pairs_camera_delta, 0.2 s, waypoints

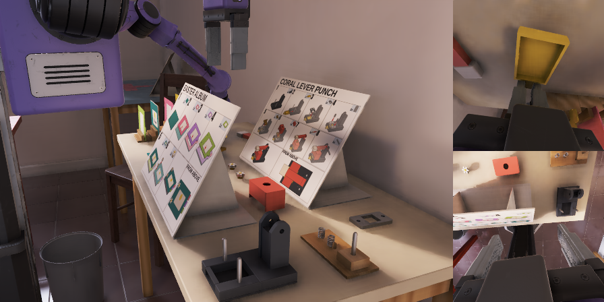R -2 -173 737, 1 95 30, 45 26 -85, 94. L -40 -90 1478, -8 75 65, -97 9 -22, 13. Base. Camera 1190, -1 -95 -30

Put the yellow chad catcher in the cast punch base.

R: position x=+0 y=+0 z=+0 | L: position x=+0 y=-18 z=-17 rotation rx=-0.5 ry=-1.6 rz=-1.5 grip=-13 | base forward=+0 left=+0 turn_left=+0.0
